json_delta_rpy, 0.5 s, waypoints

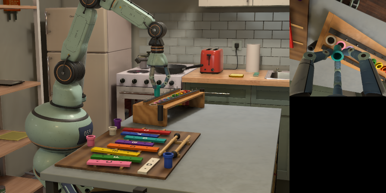R 422 5 171, 0 -1 -100, 19 98 -1, 28, tips 0 -23 146, 19 11 146, -19 10 146. Base. Camera 1011 -1837 483, -33 93 -19, 94 33 -1

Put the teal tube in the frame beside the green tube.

{"arm": {"position": {"x": 30.0, "y": 153.3, "z": -10.6}, "rotation": {"roll": 0.5, "pitch": -0.1, "yaw": 0.0}, "grip": 0.09, "thumb": {"thumb_x": 0.0, "thumb_y": 6.6, "thumb_z": -2.2}, "index": {"index_x": -8.7, "index_y": -4.7, "index_z": -3.7}, "middle": {"middle_x": 8.7, "middle_y": -4.8, "middle_z": -3.7}}, "base": {"forward": -0.1, "left": 0.0, "turn_left": 0.0}}
